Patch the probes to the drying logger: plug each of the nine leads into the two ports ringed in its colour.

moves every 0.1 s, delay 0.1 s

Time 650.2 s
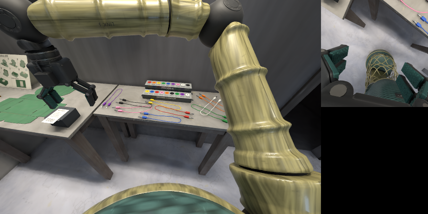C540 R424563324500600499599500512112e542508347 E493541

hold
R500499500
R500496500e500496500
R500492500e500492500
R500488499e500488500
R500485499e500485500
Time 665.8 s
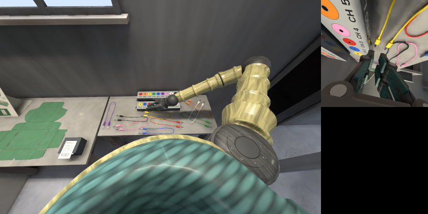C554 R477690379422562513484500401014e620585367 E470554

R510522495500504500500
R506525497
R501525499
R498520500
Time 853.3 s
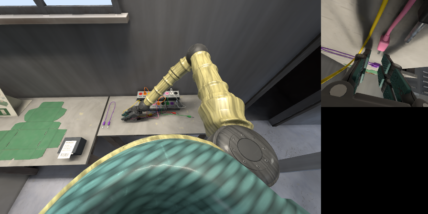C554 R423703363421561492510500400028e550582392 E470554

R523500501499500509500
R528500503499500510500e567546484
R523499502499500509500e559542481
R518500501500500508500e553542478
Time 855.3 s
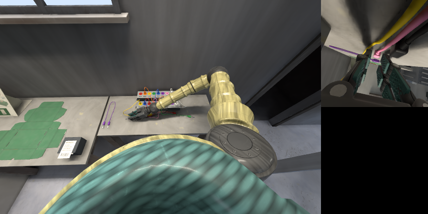C554 R437704365412547492510501400015e586608381 E470554

hold
R501498499499500499500
R506485498499499498500
R512473499500498496500
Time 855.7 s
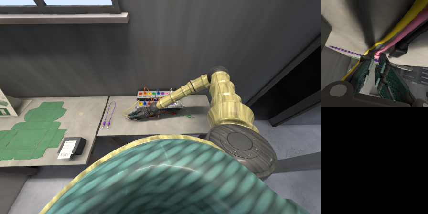C554 R438703364412547491510500401013e586608381 E470554

R518472500501495493500
R521477499502493491500
R524480498502492489500
R529482498502491488500
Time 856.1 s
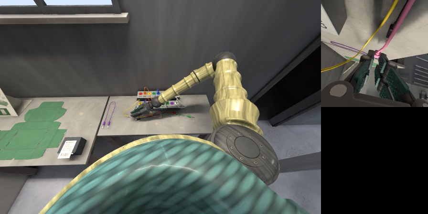C554 R446692364418556486517501401013e587588384 E470554

R533485498503490487500
R538487497504489486500
R541488497505488484500
R542489497505488484500e503454494
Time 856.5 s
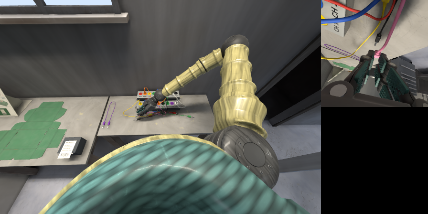C554 R461686363433571478531501405013e590568383 E470554

R542491497506488484500
R543491498507488485500
R543490499507489485500
R544489502507489485500
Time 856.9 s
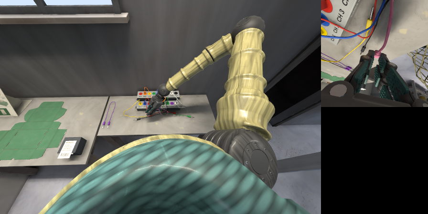C554 R480682363454585476547501412013e593550380 E470554

R543488504508488485500e500463489
R541486508509488486500e499462488
R538484512510489486500
R533481518510489487500
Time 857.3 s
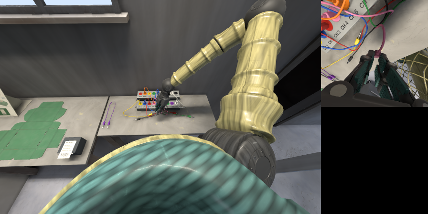C554 R498676365475595481561501421013e595535375 E470554

R528478523510488487500
R521477529511488488500
R515477534512489488500
R511480537512489489500
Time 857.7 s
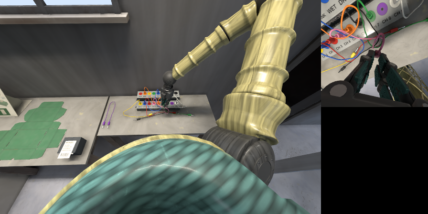C554 R509667376494600494574501433013e594521369 E470554

R509484540513489489500
R506488543514489490500
R503492544514489491500
R501498545514488491500
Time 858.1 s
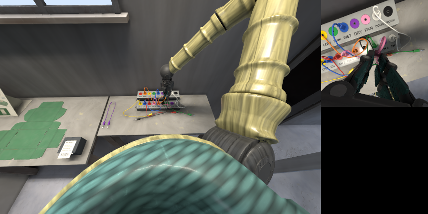C554 R513661393508599513584500446013e585511368 E470554

R500503544514488492500
R499512542515489493500
R499522538515489494500
R499528526512491495500e481526519
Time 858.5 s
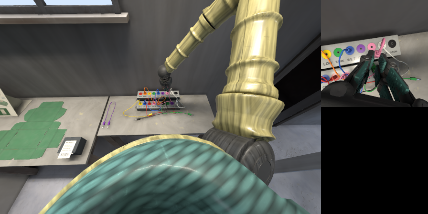C554 R514664412515593534592500460013e572510371 E470554

R500529514509493497500e490528517
R500520505506496499500
hold
hold
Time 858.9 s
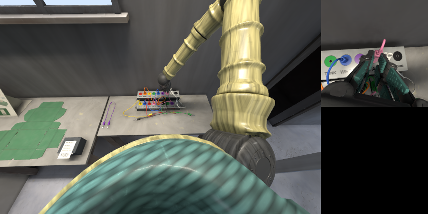C554 R514675417515588545595500468013e565520377 E470554

hold
hold
hold
R500505499500500501500
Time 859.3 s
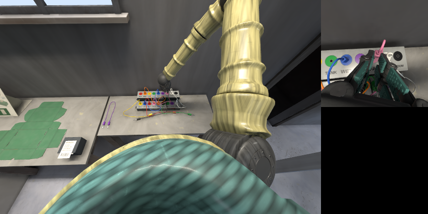C554 R514674417515588545595500468013e566520378 E470554

R500510499500500503500
R500512499
R501511500
R500507500
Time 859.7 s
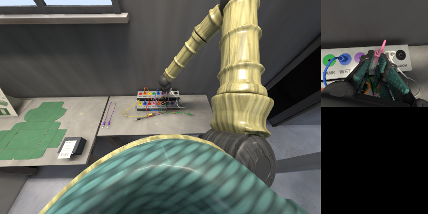C554 R514678417513588545595503468013e567523379 E470554

hold
hold
R500501500494500502500
R500501500488500503500
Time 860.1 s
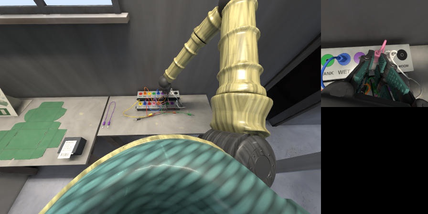C554 R514680417513589544595502468013e567525380 E470554

R500502500486499504500
R500504500487499505500
R500510500491500504500
R500516500
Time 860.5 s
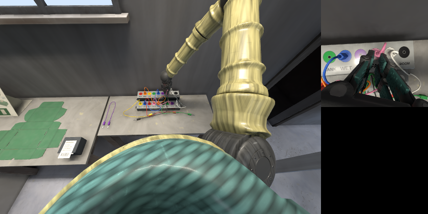C554 R514680418507596528595503468014e566521378 E470554

R500520501
R500522500
R501519501
R501513501
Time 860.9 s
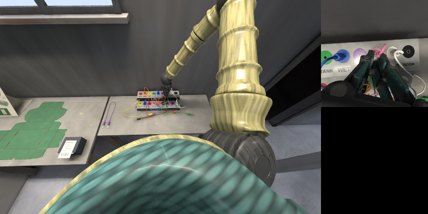C554 R514685418507596528595503468014e565524381 E470554

R501510501497499501500
hold
hold
R500505501
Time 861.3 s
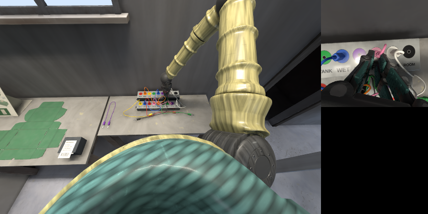C554 R514685418507596528595502468013e565524381 E470554

R500501501498500501510
R500500501
R500500500
hold
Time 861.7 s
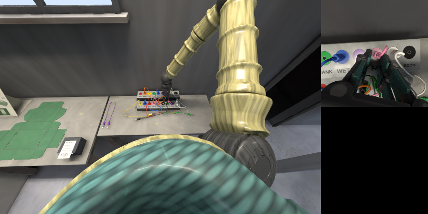C554 R514685417506596526595502468023e565524379 E470554

R499499497
R496498490
R494497482e502499499
R492497477e502499499
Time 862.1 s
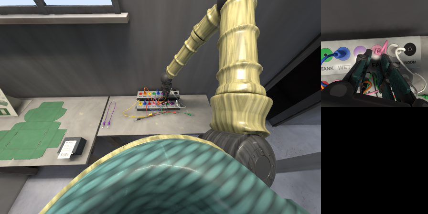C554 R513684415506596526595503468023e565523379 E470554

R492494477e501496498
R494483482e502486493
R496470487e505476488
R497464489e506473485
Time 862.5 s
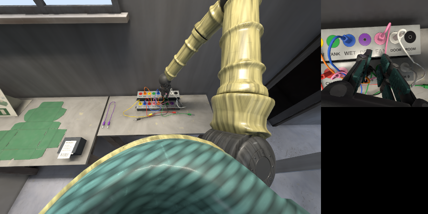C554 R510679406506596526595503468023e566520378 E470554

R498466489499499499540e506472484
R502474490497495498540
R508484492494491496540
R514490490492488495534
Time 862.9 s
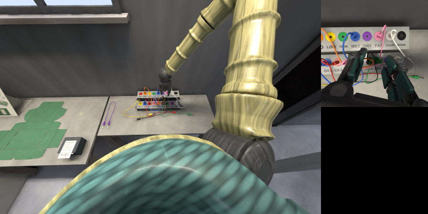C554 R511666402506597524596500473060e569509372 E470554

R519493488491486494500
R521496486490485493500
R522498487490486493500
R521501488491486494500
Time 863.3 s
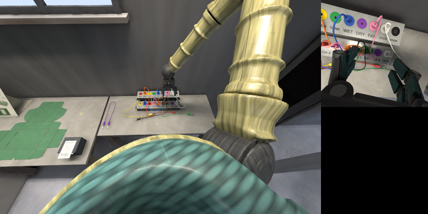C554 R519663397511599512599489494081e572504368 E470554

R521502489491485494500
R521503489491485493500
R521503489491486493500
R520504489491486493500
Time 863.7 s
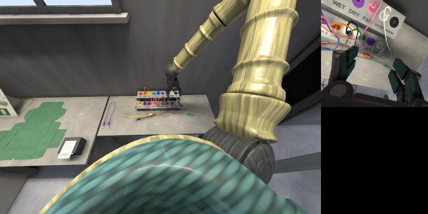C554 R528664392519598502596481518081e578506367 E470554

R520505490490486494500
R520506490491486494500
R520507490491485494500
R519507491491485493500
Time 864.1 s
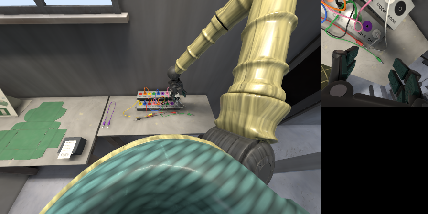C554 R537667388528596493588477542081e582509368 E470554

R518508491491486493500
R517509491491486494500
R518509492491486494500
R518510492491485493500
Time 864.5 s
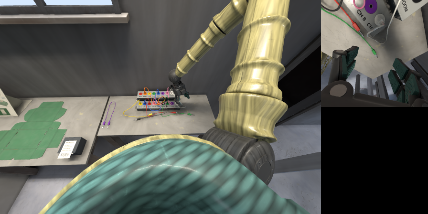C554 R546670384539591487574477563081e581513370 E470554

R517510492491485493500
R516511492491486494500
R516511493491486494500
R515512493491486494500
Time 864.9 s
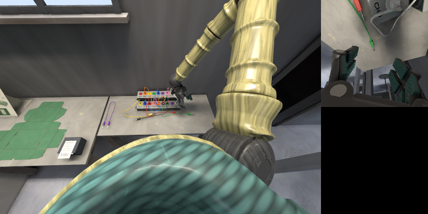C554 R553675381550585485556481580081e577517374 E470554

R514513493491485494500
R513514493491486494500
R513515494491486494500
R512516494491485494500
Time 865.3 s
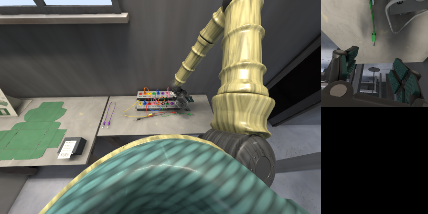C554 R560681378561578485536490593081e570523378 E470554

R511516495492486494500
R508516496494489495500
R505514498495492497500
R502508499497495498500
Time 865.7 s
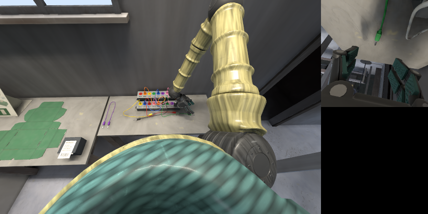C554 R564688376569572489517499599081e560531383 E470554

hold
hold
hold
R499509499501501500460
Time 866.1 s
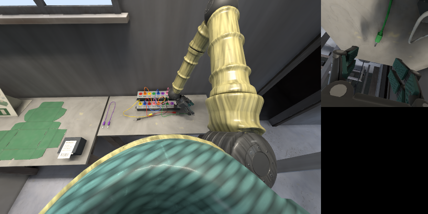C554 R564690376570570490514500599081e558533384 E470554

R499519499500501500460
R499525499500501500460
R499527500500502501460
R499522499
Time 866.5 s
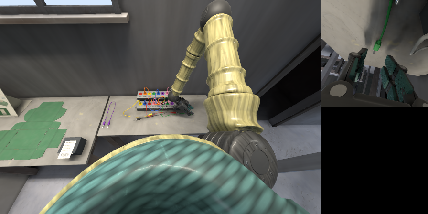C554 R564698375570570489516500599040e556540386 E470554

R500514499
R500507499501500500500
R499504500
hold
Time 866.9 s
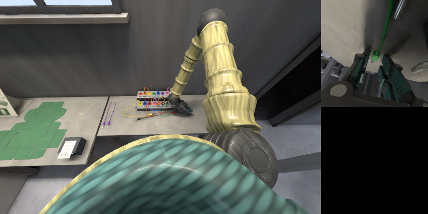C554 R564704375570571488517500599030e554546389 E470554

hold
R499502500500500501471
hold
hold
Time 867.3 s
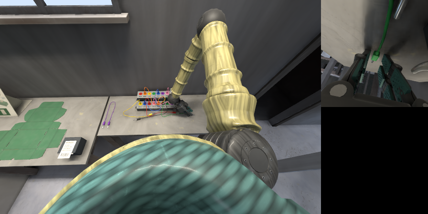C554 R564704376570571488517500599027e554546389 E470554

hold
hold
hold
R497493499501501501500
R491479498502501502500
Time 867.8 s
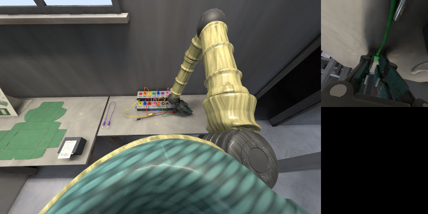C554 R564704375569571488517500599013e554546389 E470554

R481469494504503505500
R470467490508506509500e512463488
R462473488510508512500e512467488
R458479488510509513500
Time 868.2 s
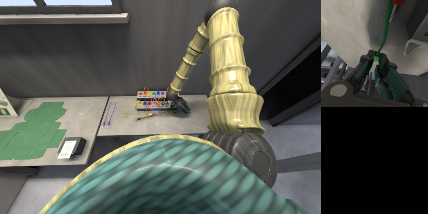C554 R554692373561579491523493597013e558534385 E470554

R456485489510509514500
R455488488510509514500
R455490488510508514500
R454491488511508514500
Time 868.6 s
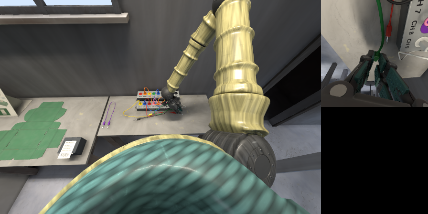C554 R535685367543590498538484591013e561525381 E470554

R452490489511508514500
R453490492510508513500e502500500
R454488496510508514500
R455486500511509514500
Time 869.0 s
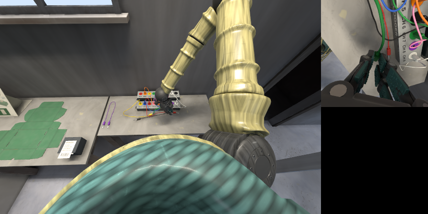C554 R515681364525596509552479583013e561523380 E470554

R457483506511508514500
R460480513511508514500e513502499
R467478522511508514500e522502497
R476477531511508514500e529502495
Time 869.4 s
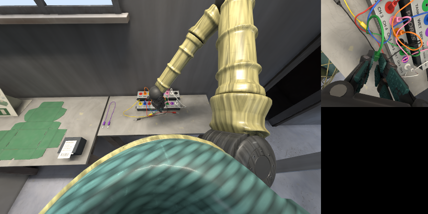C554 R497673368507597523566478571013e563523380 E470554

R482478538511508514500e534505495
R486480541511508514500e535509496
R489485543511508514500e533515497
R491489546512509514500e532521499
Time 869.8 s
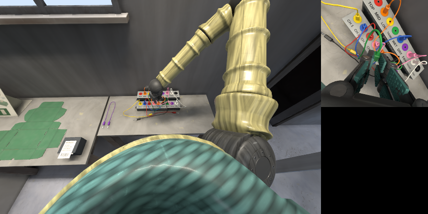C554 R489664384492592538578483560013e576524378 E470554

R494495548512509514500e531528501
R496501548512508514500e529533502
R499510547512508513500e524540504
R499520544512508513500e518547507
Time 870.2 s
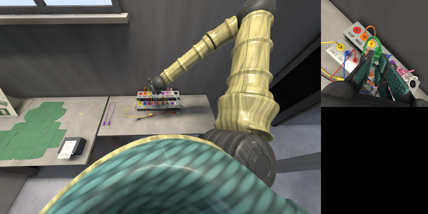C554 R486663404480582554588491546013e588534378 E470554

R499528534510507512500e511547508
R500531519508505509500e503541508
R501525508505503505500e502531505
R500512502e502516502
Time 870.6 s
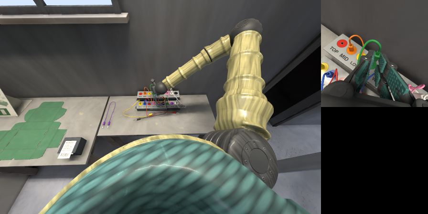C554 R486674416474571566593499537013e592553380 E470554

R500504499e499503501
R500500499500500500500
hold
hold
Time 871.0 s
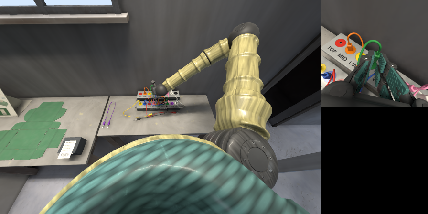C554 R486676417474570567593500537013e592556382 E470554

hold
R500505500
R499511500500500499500
R499513500
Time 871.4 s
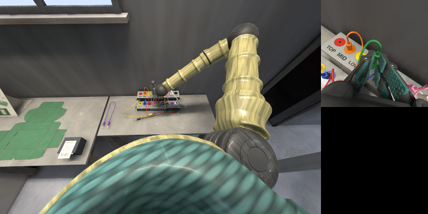C554 R486677417474570567593500537013e592556382 E470554

R500512499
R500507499
hold
hold
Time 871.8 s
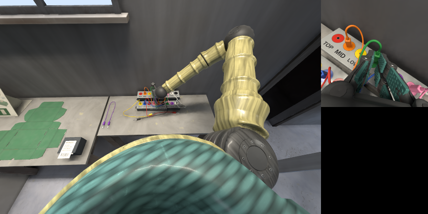C554 R486681417474570567593499537013e589559383 E470554

R500500500493500497500
R500500500487500495500
R500499500484500493500e485471500
R500499498484501493500
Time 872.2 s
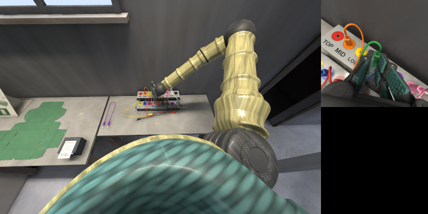C554 R486681417477578558593499537013e587554383 E470554

R500499498484501493500
R500499499483500493500
R499499500483500493500
R499500500485501493500
